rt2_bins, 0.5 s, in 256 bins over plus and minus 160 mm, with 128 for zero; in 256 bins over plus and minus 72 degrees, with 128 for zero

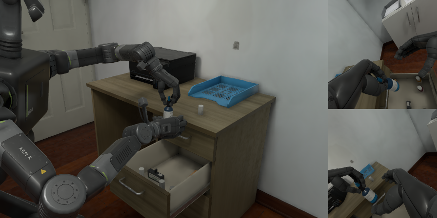R 568 80 438, 0 97 -24, 100 0 0, 84, tips 15 -3 124, 21 96 125, 4 96 125, -12 97 122, -28 97 106. L 572 179 465, 0 0 -100, -97 24 0, 9, tips 16 -35 125, 21 -59 126, 4 -59 126, -12 -53 122, -28 -55 109. Camera 527 -878 884, 2 92 -39, 100 -2 0

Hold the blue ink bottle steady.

0 128 128 128 128 128 128 33 128 128 128 128 128 128 128 128 128 128 128 128 128 128 128 125 105 127 127 128 122 255 128 128 128 128 128 128 128 128 128 128 128 128 128 128 128
